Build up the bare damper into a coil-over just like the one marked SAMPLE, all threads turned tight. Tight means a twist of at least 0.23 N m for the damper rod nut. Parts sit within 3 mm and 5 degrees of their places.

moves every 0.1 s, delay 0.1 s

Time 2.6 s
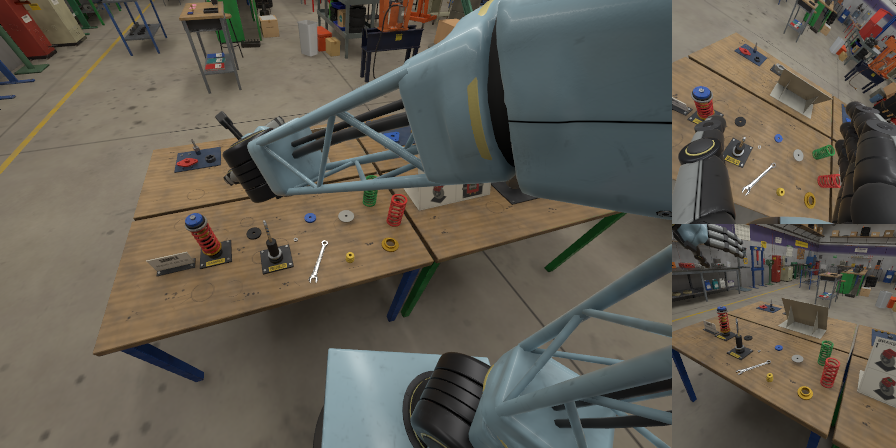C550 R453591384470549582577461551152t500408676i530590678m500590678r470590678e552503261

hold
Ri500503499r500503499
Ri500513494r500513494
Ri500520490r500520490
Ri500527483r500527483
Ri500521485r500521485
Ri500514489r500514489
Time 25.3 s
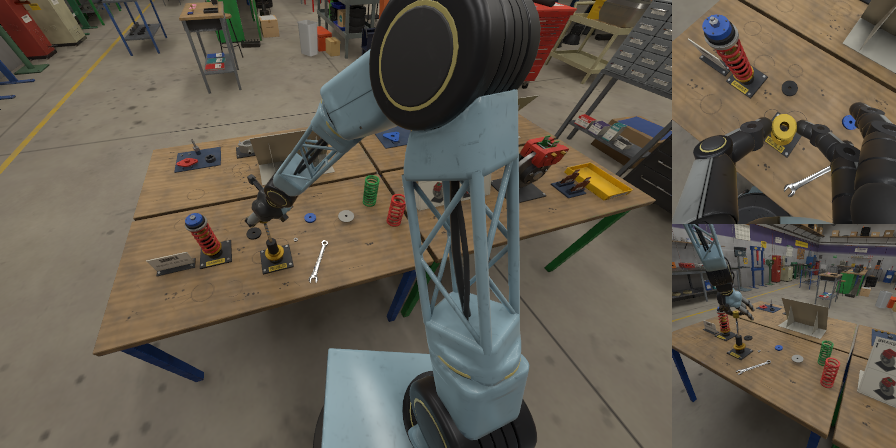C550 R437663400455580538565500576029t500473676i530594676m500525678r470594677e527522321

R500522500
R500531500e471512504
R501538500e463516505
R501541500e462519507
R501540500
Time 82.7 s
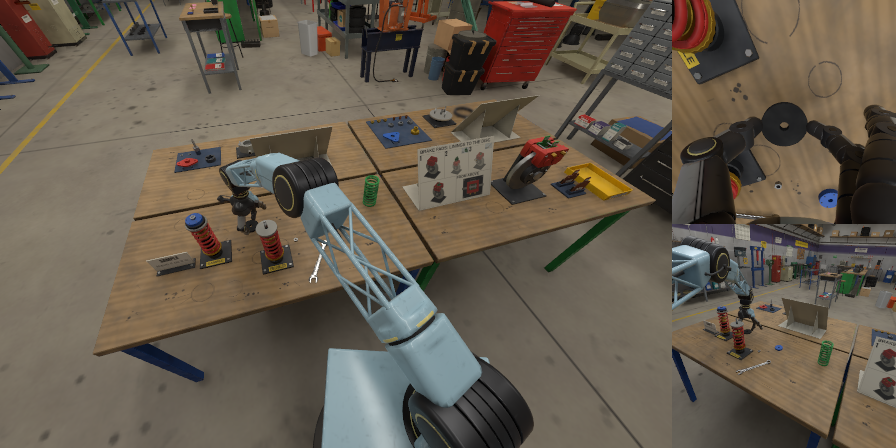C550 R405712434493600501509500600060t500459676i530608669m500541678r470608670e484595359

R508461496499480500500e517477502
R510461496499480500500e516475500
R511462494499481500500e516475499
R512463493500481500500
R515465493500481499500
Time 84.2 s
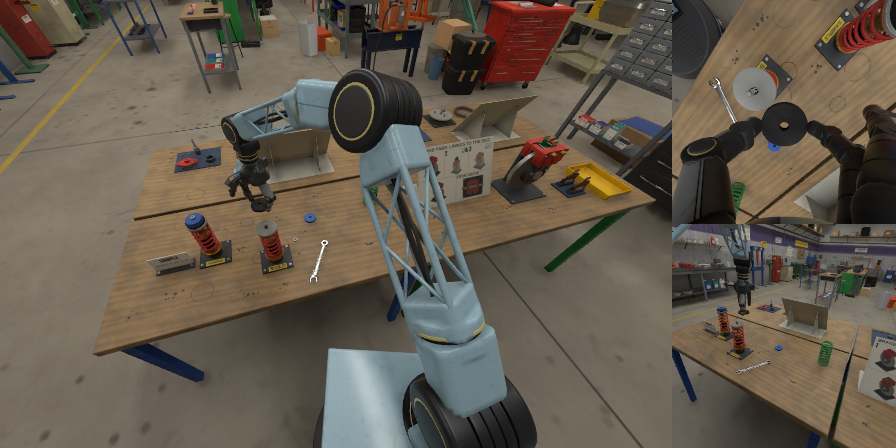C550 R432662415496600495416499554060t500459676i530608669m500541678r470608670e516550351

R514496486499490500500
R511498490499495500500
R508499492
R506499494
R504499496
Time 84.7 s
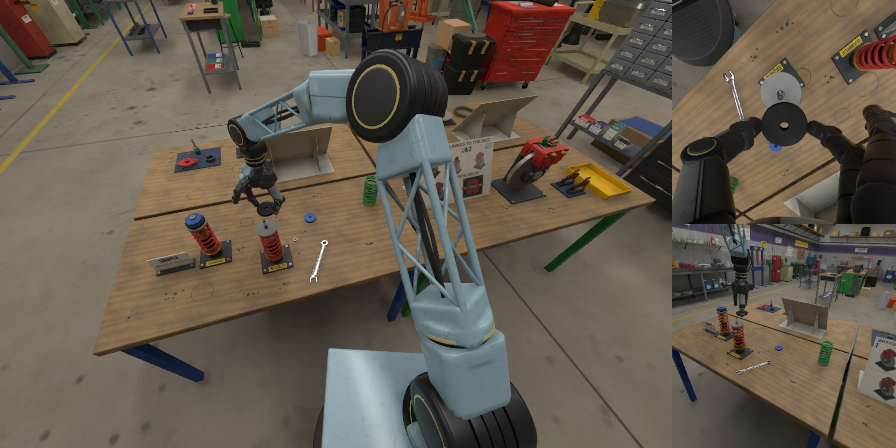C550 R438660409497600494410500543060t500459676i530608669m500541678r470608670e523544348

R503499498
R501500499
hold
hold
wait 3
R497504492
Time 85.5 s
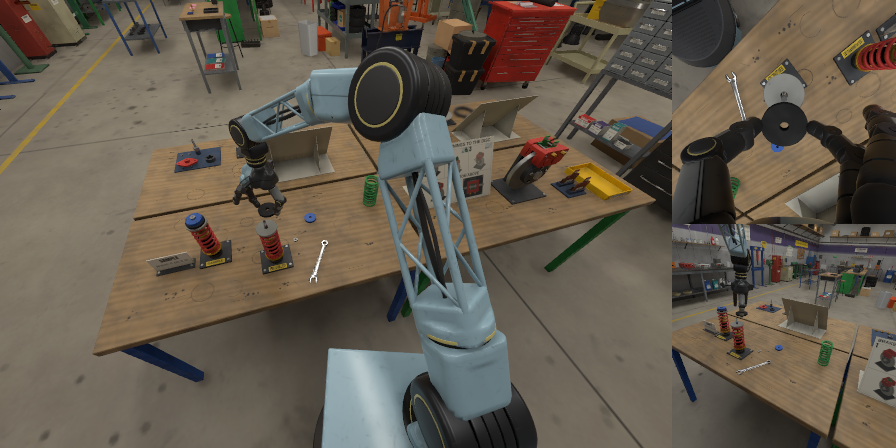C550 R439660408497600494410500543060t500459676i530608669m500541678r470608670e524543347

R494507485e498498498
R493509481e498498497
R494508484e497498497
R497509490e497500499
R499509497e498502502
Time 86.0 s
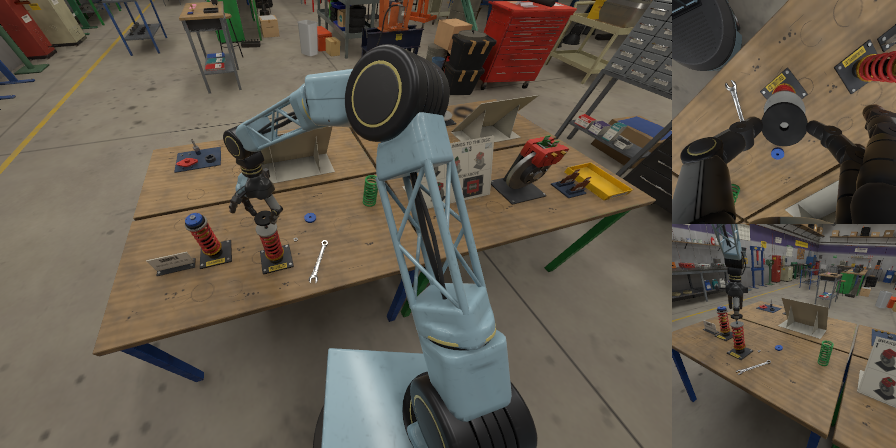C550 R436664401497600494410500543060t500459676i530608669m500541678r470608670e523542346

R501513500500500500500e498505504
R501515500e498506505
R500515500
R499514500
R500512500
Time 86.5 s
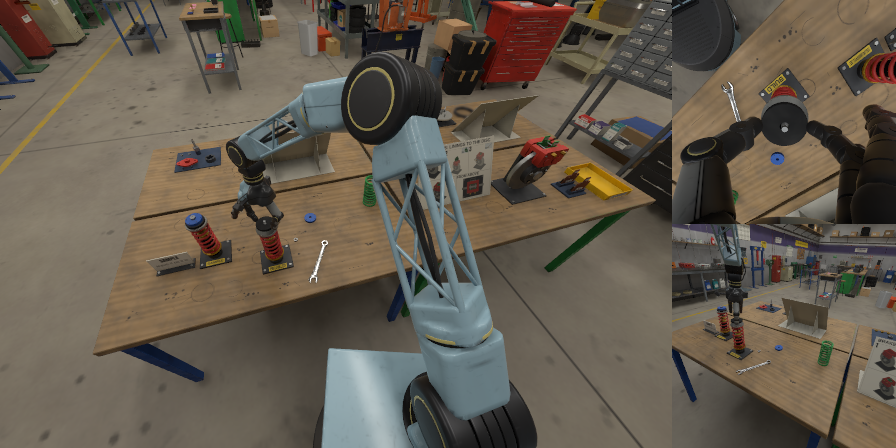C550 R436671401497600494410500543060t500459676i530608669m500541678r470608670e521544348

R500509500
R500504500
hold
R501500500
hold
hold
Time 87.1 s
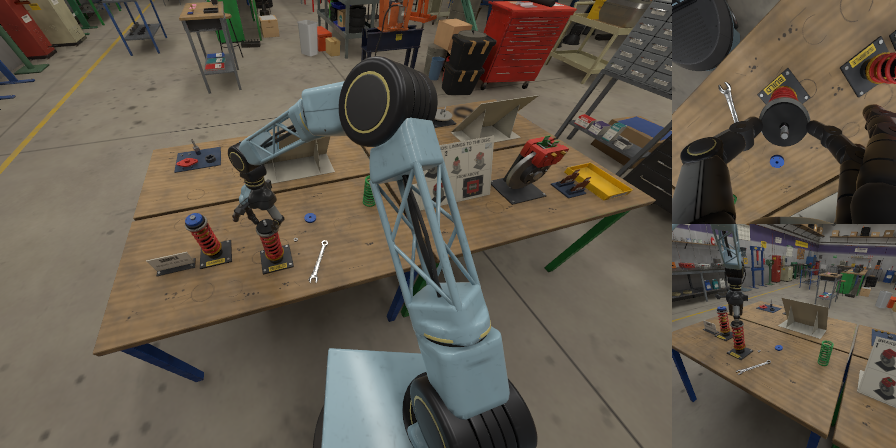C550 R436675401497600494410500543060t500459676i530608669m500541678r470608670e520546349

hold
Rt500503500m500496500
R501499502t500499500m500499500
R506499511m500501500
R512501521500502500500t500499500
R515504526500508500500t500499500m500501500
R514506525500515500500t500496500i500504498m500503500r500504497
R513507523500518500500t500493500i500510493m500506500r500510493
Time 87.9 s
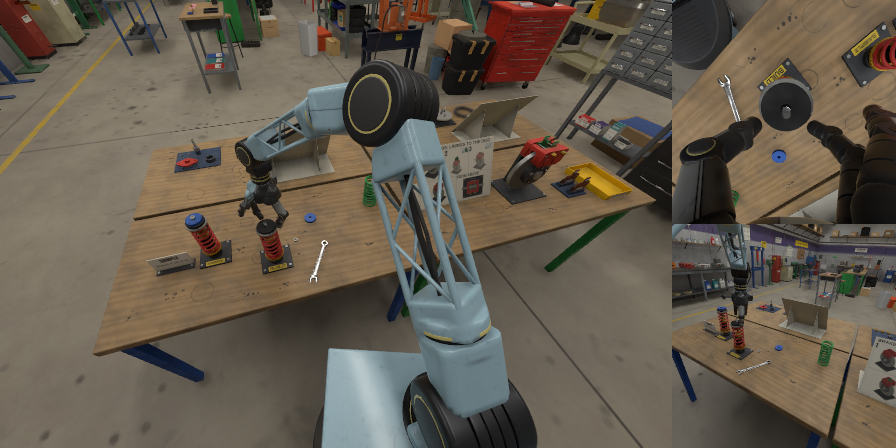C550 R440675408497600494412500547062t500457676i530608669m500543678r470608670e522548351

R513508523500518500500t500491500i500512491m500508500r500513491
R514509523501518500500i500511492r500511491
R514510522501519500500t500495500i500508494m500503500r500507494
R513511521500519500500r500504496
R513512522500518500500r500503498
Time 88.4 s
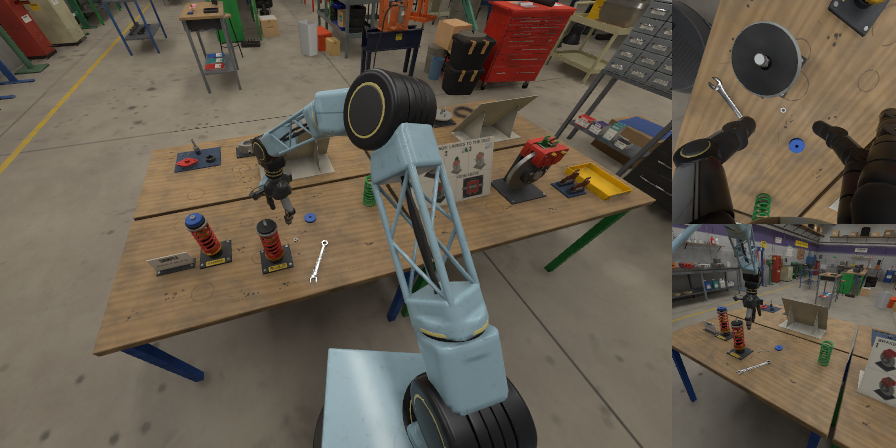C550 R447680420495600495433500574078t500449676i530623658m500550678r470622659e522551354

R513512522501518500500
R513512521501518500500i500500499
R513513520500518500500
R513514521500518500500i500502498
R513513521501518500500i500503497
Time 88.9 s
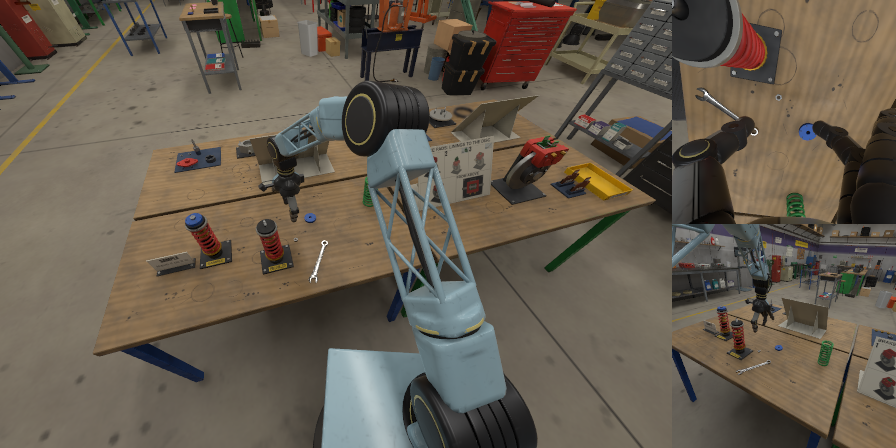C550 R454687432494600497462500592080t500448676i530621660m500550678r470625657e521557358

R512514519501519500500i500503497
R512515520501519500500i500505496
R511516520500518500500e499514509
R511516519500518500500i500505496e499515509
R512516519501518499500i500503497e497515508
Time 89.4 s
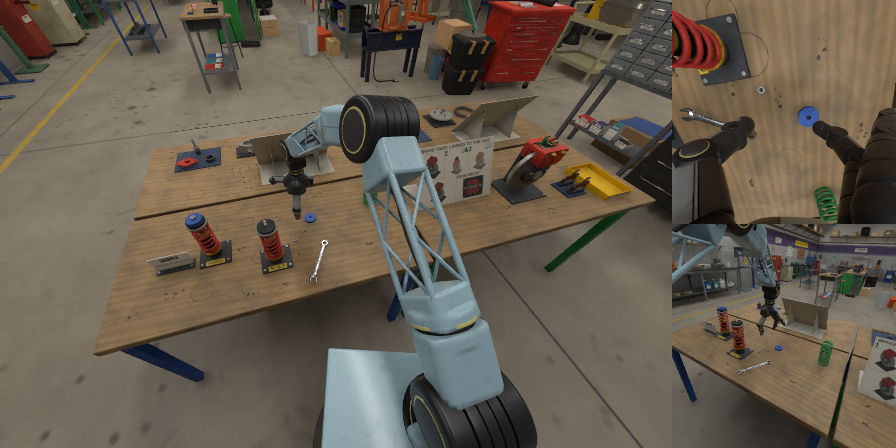C550 R460694443493600499496500600080t500448676i530622659m500550678r470625657e520564362

R511517518501518500500i500501499e496515507
R511518518501518500500e495515507
R511519518500518500500
R510519517500518500500
R508519514501517500500
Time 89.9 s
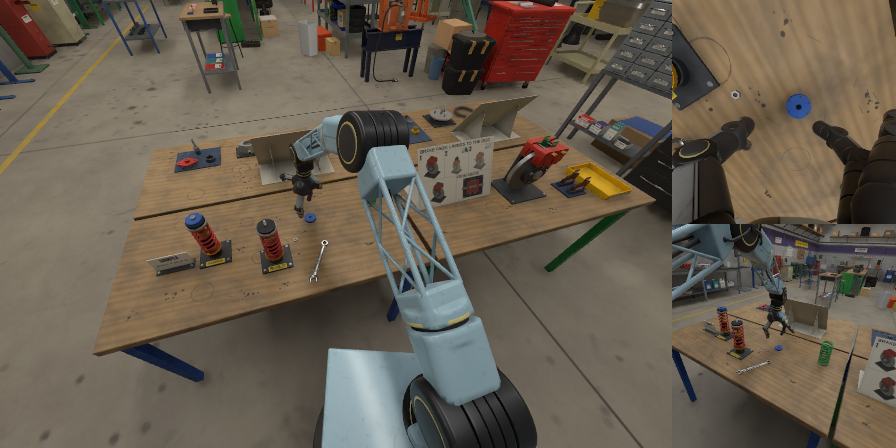C550 R466704453494600501530501596080t500447676i530625657m500550678r470624657e518572367

R507518512501515500500
R504515508501511500500
R503511506501508500500
R501509502
R501509502500501500500
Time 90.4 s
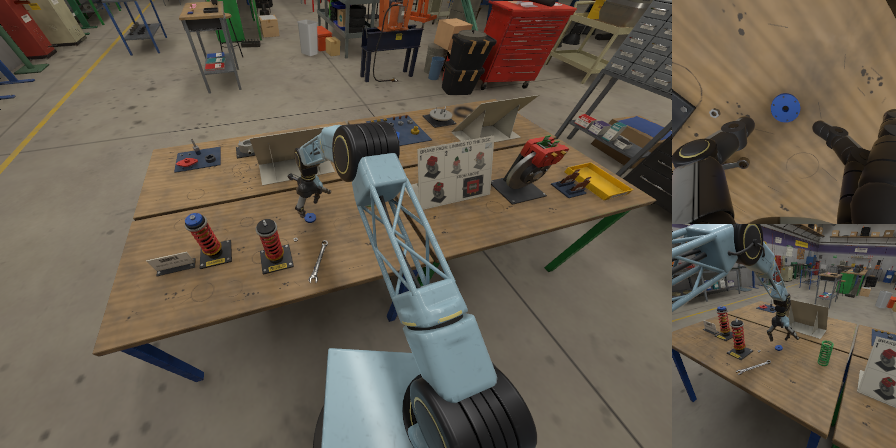C550 R469712458494600503552500585080t500447676i530625657m500550678r470624657e516580369

R501507502
R501505501
hold
hold
hold
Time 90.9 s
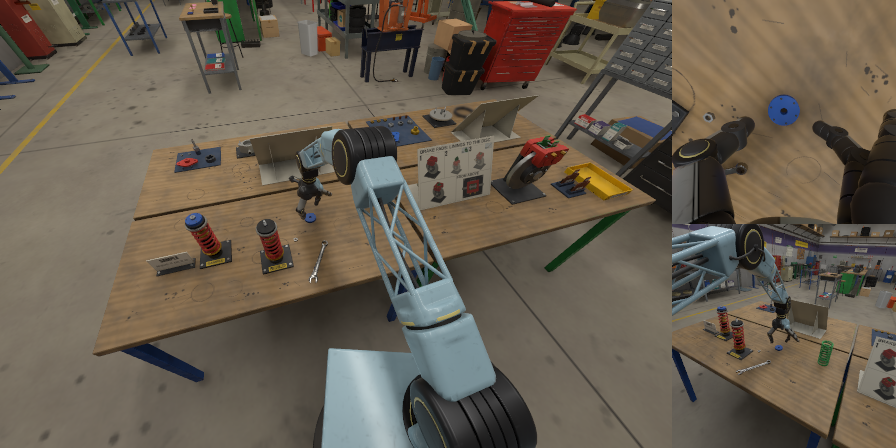C550 R469716459494600503553500585080t500447676i530625657m500550678r470624657e515582371

R499512501t500502500m500498500
R498523501t500505500m500495500
R498528501
R498523502t500505500m500495500
R499517501t500503500m500496500
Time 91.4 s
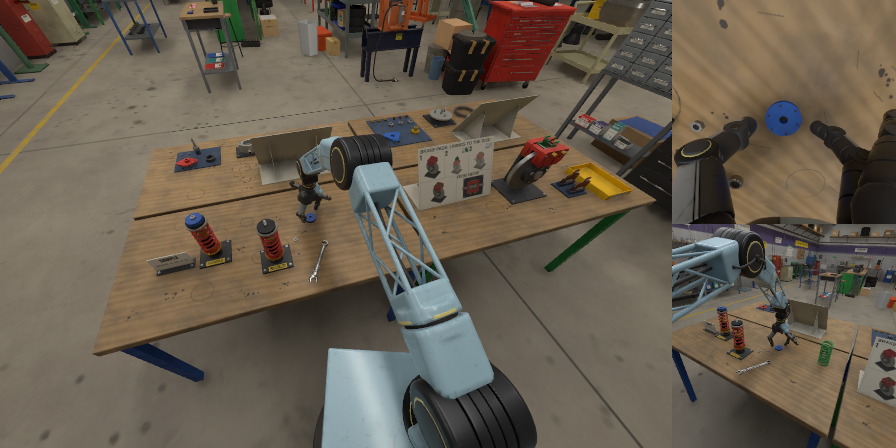C550 R469725460495600503553501585072t500451676i530625657m500546678r470624657e514588372

R499512500t500509499i500496503m500486498r500497502
R500506499t500501500i500500499m500499500r500500499
Ri500501499r500501499
Rt500498500m500506501
Rt500498500m500506501
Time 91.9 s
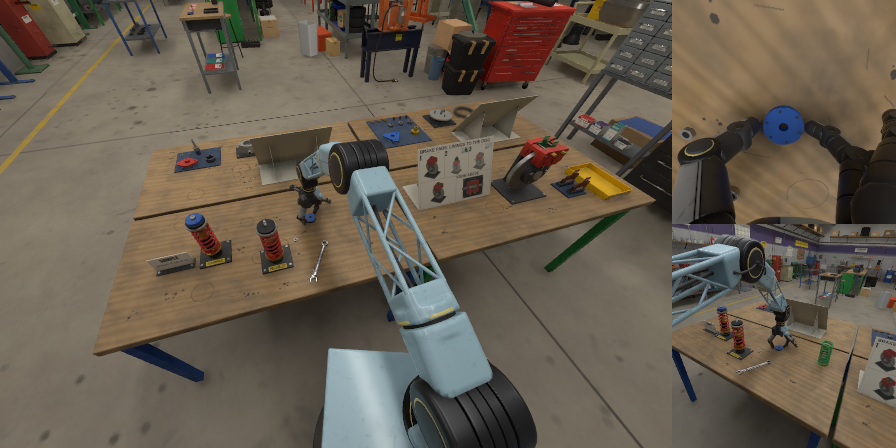C550 R468729460495600503553500585061t500455676i530625657m500539677r470625657e513592373

Rt500501500m500500501
Rt500505500m500496501
hold
R500501500t500505500m500495500
Rt500505500m500495500
Rt500505500m500495500
Rt500501500m500499500
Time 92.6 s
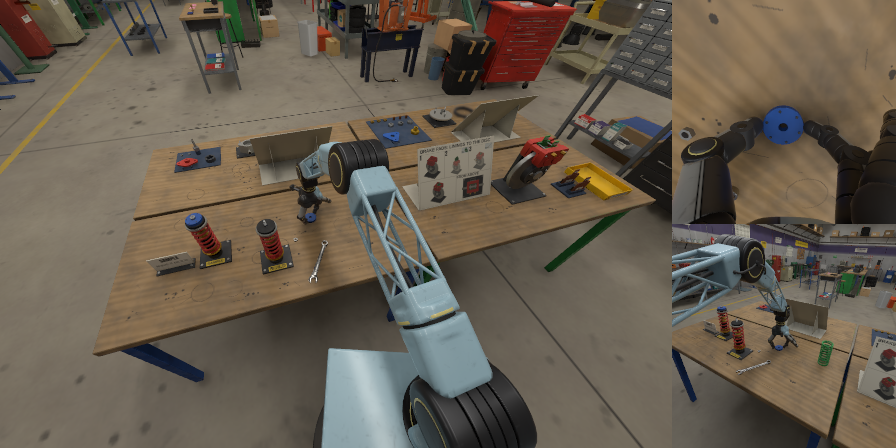C550 R468729460495600504553500585053t500461676i530625657m500537678r470625657e513592373

Rt500504499i500498502m500493498r500498502
Rt500508498i500493506m500486497r500493506
Rt500511497i500493506m500481495r500493506
Ri500492506m500482496r500492506
Rt500512498i500492506m500482496r500492506
Ri500492506r500492506
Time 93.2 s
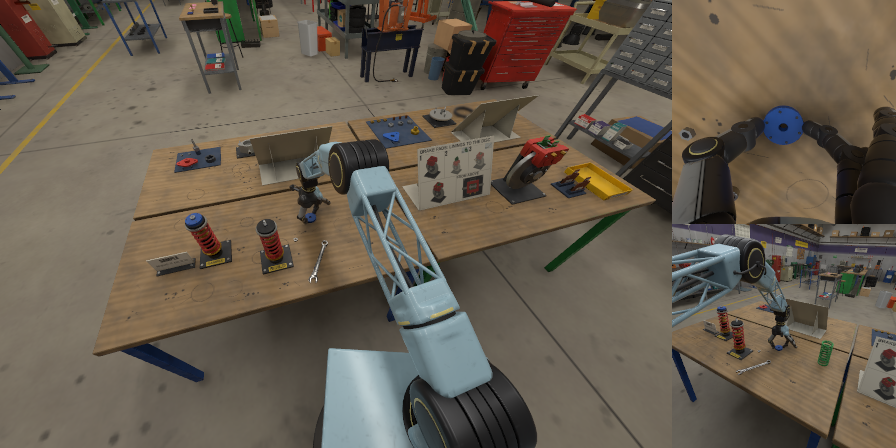C550 R468729460495600503553500585050t500462675i530616664m500535677r470616664e513592373

Ri500492505r500492505
Ri500492505r500492505
Ri500492505r500492505
Ri500492505r500492505
hold
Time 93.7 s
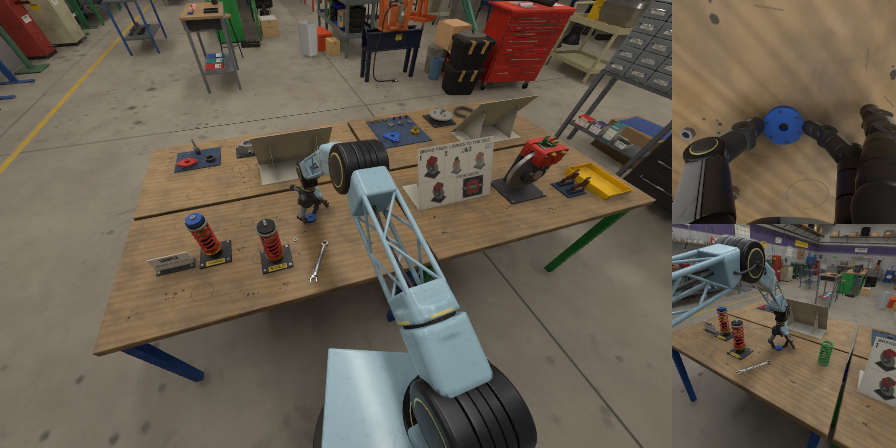C550 R468729460494600503553500585050t500462676i530604672m500535677r470604672e513592373

R500500500
R500498500
R500495499
R499484497
R498473495500498500500
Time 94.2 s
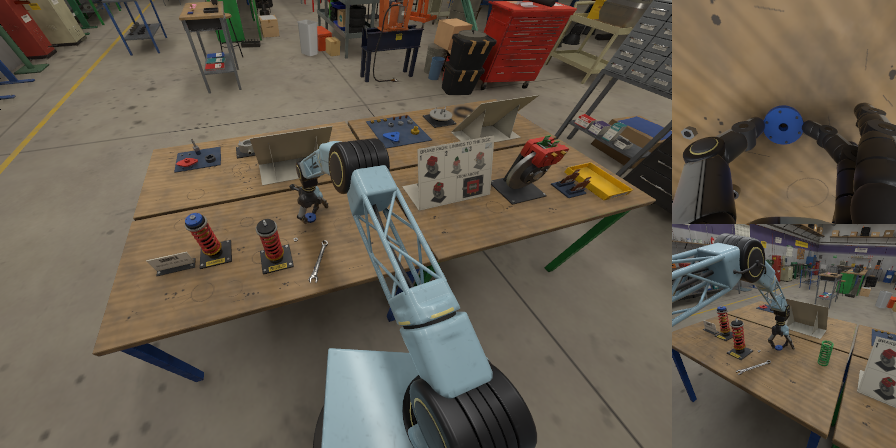C550 R468727459494600503553500585050t500462676i530600675m500535678r470599675e513591373

R495466491500492500500
R493466487500485500500
R492466484500482500500
R491467482500481500500
R490467481499481499500
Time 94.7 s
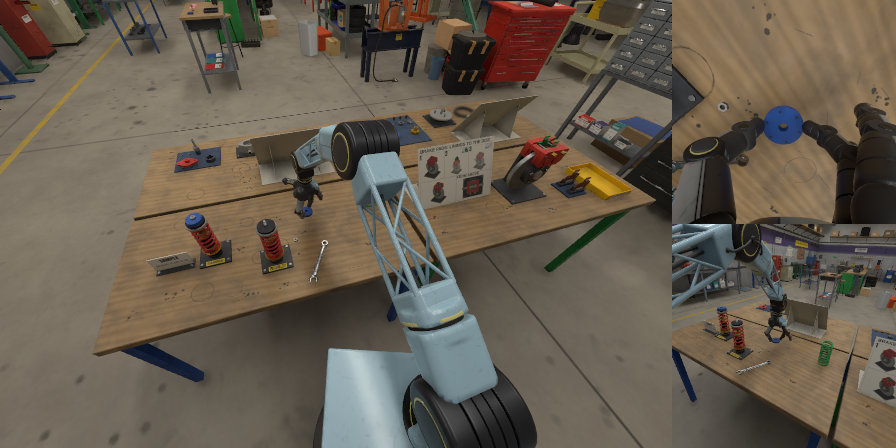C550 R465710453494600503533499594050t500462676i530600675m500535678r470599675e515578368

R490468480499482499500
R490469480499482500500
R489470479499481500500
R489470479499481500500e509479490
R488471478499482500500e509480490
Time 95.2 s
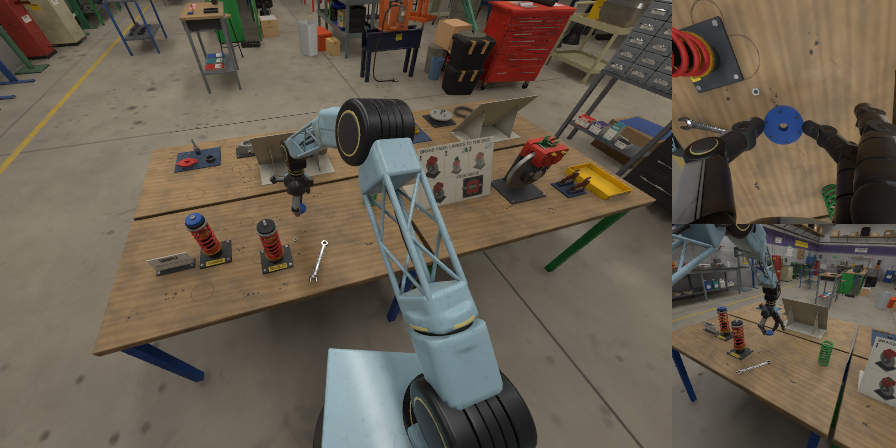C550 R459694442494600501498499600050t500462676i530600675m500535678r470599675e518564362

R489471477499482500500
R487471477499482500500
R487472476500481500500
R487473476500481500500
R488473476499482500500
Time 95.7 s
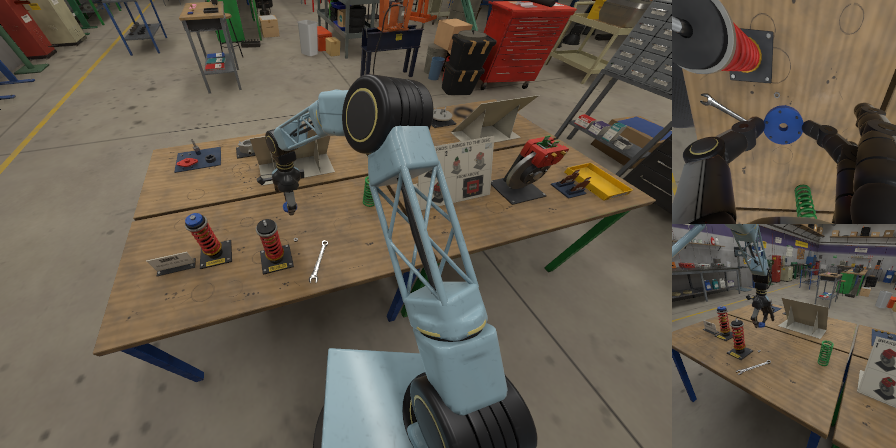C550 R453679430494600499465499594050t500462676i530600675m500535678r470599675e522553355

R487474476499482500500
R486474475499482500500
R486476474499482500500
R487479475499483500500
R488482477500485500500
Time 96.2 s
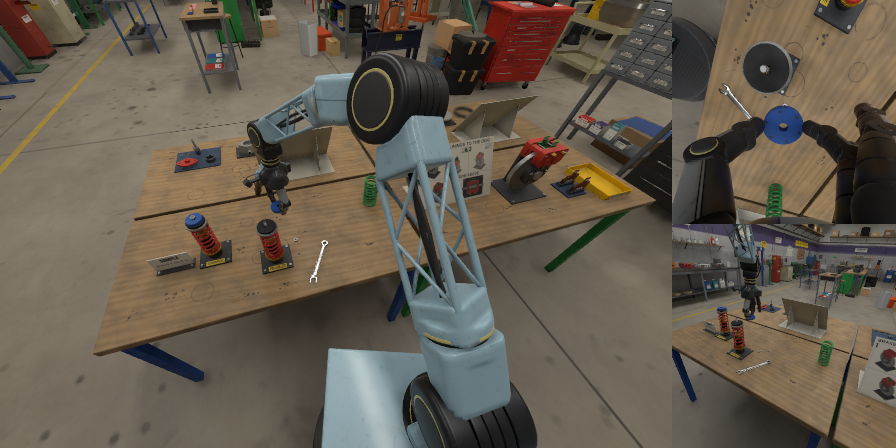C550 R445665417495600496435499576050t500462676i530600675m500535678r470599675e523544348

R491486482500488500500
R493491486499492500500
R495495490499496500500
R495497491
R496497493
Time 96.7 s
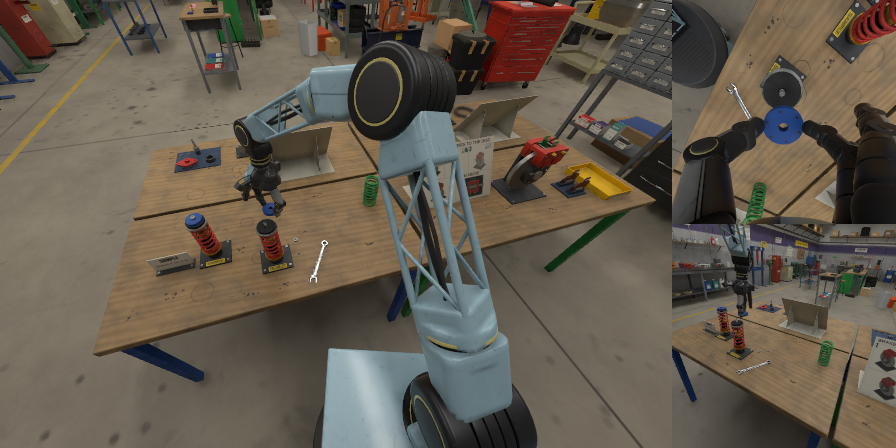C550 R441660408496600495424500565050t500462676i530600675m500535678r470599675e524540344

R497499495
hold
hold
hold
hold
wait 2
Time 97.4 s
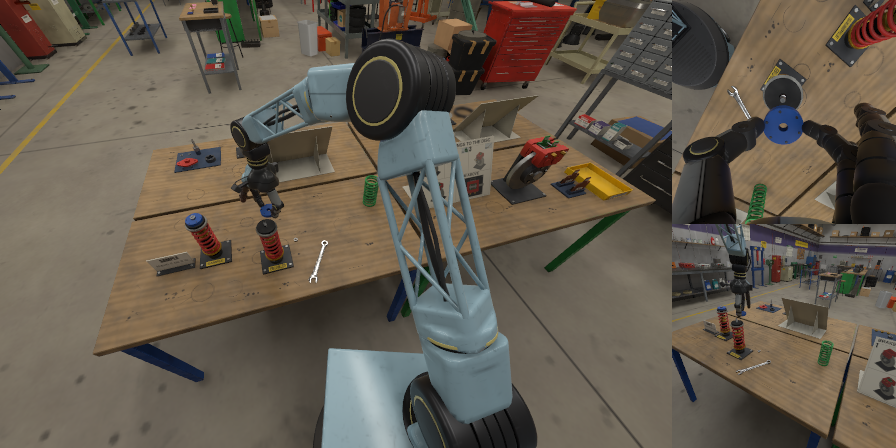C550 R440660407496600495424500565050t500462676i530600675m500535678r470599675e523539343

hold
R496504494
R492508488
R490510485
R491509487
R495510492
R498511497
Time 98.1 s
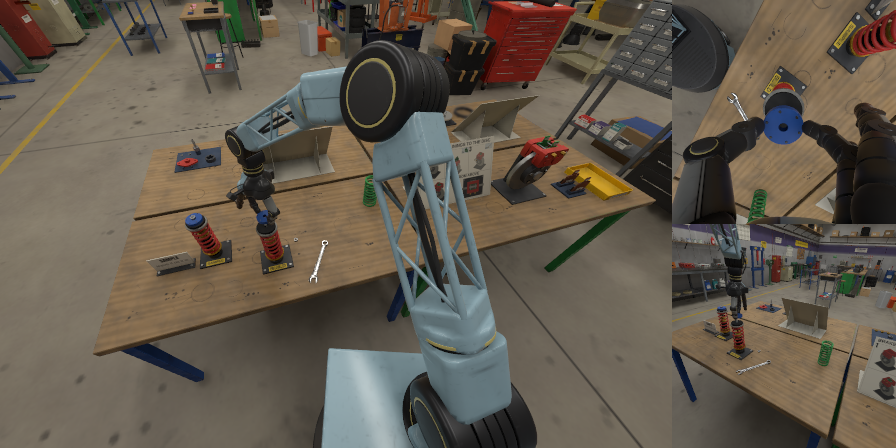C550 R437664402496600495424500565050t500462676i530600675m500535678r470599675e520540343

R500513500
R501514500
R501513500
R501510500
R501506500
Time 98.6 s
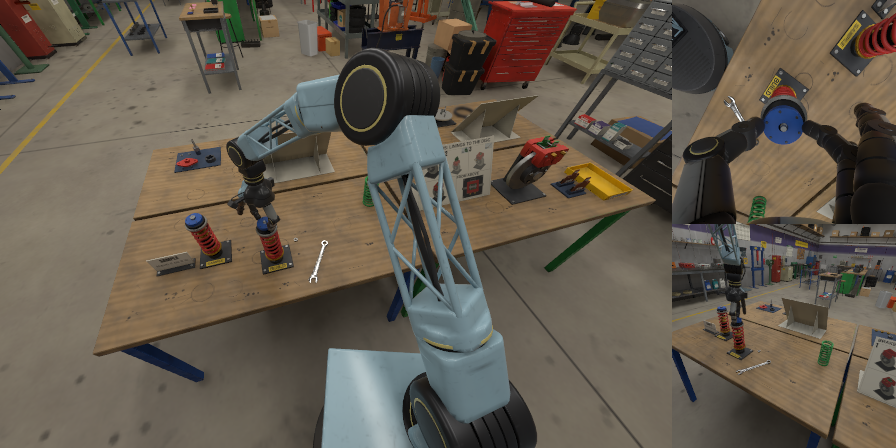C550 R436671401496600495424500565050t500462676i530600675m500535678r470599675e519542344

hold
hold
Ri500499500
Rt500502502i500503498m500492501r500504497
Rt500482506i500513492m500515506r500512493
Rt500459504i500520487m500541504r500516490
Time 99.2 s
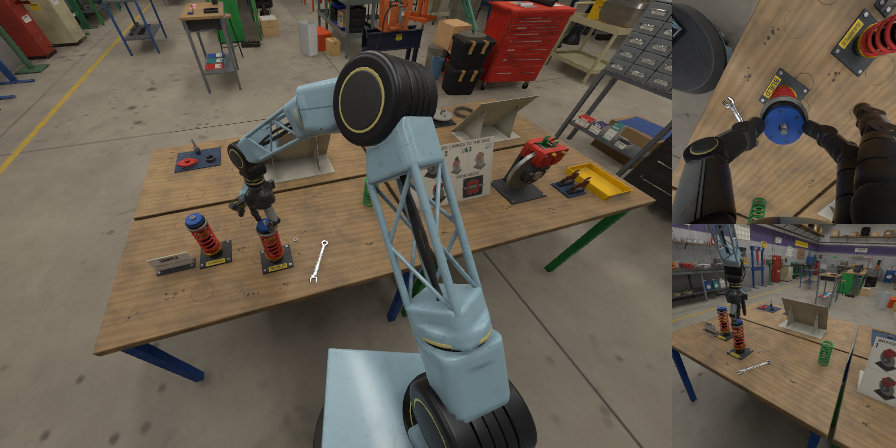C550 R436672401496600495424500565051t500461676i530599675m500536678r470600674e518543345

Rt500451499i500520486m500549499r500516489
R500500500i500514489r500511491
Rt500479495m500520495r500510492
Rr500507494
Rt500495497
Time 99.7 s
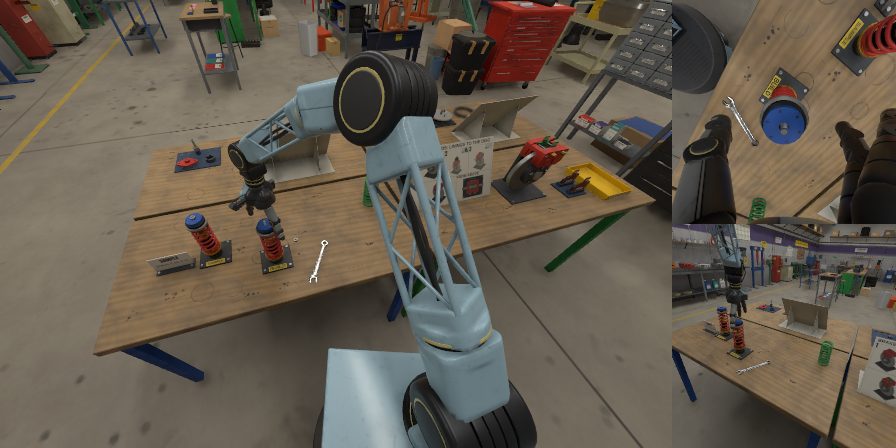C550 R436672401495600495424500565151t500412678i530623658m500586680r470621660e518543345

R501499502t500500498m500500499
R509497510t500504499m500495500
R518494521500498499500t500507499m500492499
R527493532501494499500t500509500m500490500e518506512
R532495538501489500500t500510499m500490499e522509516
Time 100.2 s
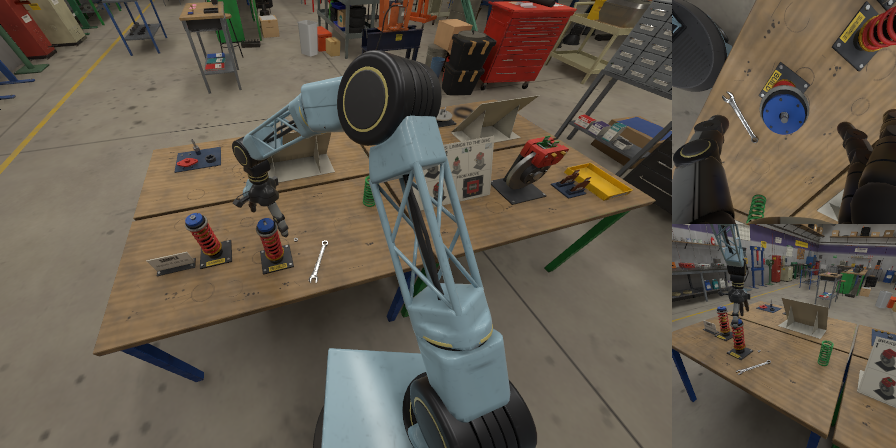C550 R440671405496600495423500564148t500413676i530624657m500585679r470625657e520543346

R535502541501487500500t500509500m500490500e521513518
R533510540501487499500t500508500m500490500
R527524535501487499500t500506500m500490500
R521536529501487499500t500506500m500489500
R512547518502487499500t500507500m500489500
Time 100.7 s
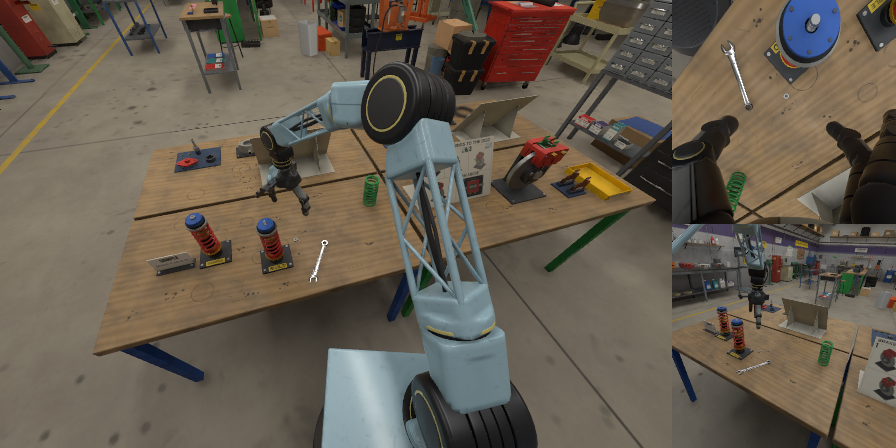C550 R456675426498600496411500545119t500426676i530624657m500568678r470625657e530551356

R503552509502487500500t500508500m500489500
R496554500502487500500t500508500m500489500
R493553496502487500500t500508500m500489500
R490550492503488500500t500509499m500488495
R490544491502489500500t500509500m500488490
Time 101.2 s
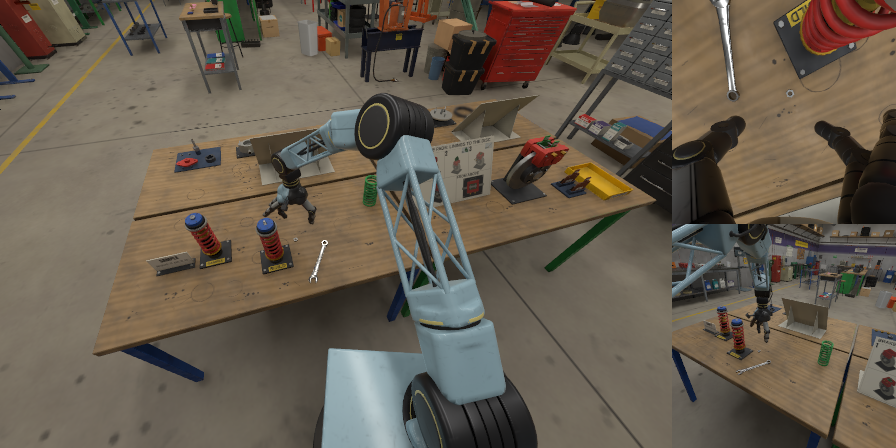C550 R458702430500600497402500522093t500436676i530624657m500551678r470625657e528567366

R491534491502491500500t500509500m500489486
R494525494502494500500t500509500m500490487e495514506
R496516496501497500500t500509498m500491492e498509504
R498511498t500510493m500490496
R498507499t500511489m500494499
